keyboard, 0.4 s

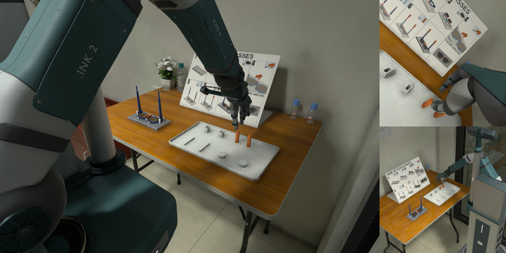R 164 351 664, 3 100 5, 62 -6 78, 13, tips 15 27 125, 15 67 126, 7 44 74. Base. Camera 433, -1 48 88, 100 2 0

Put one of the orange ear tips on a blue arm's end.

> f4
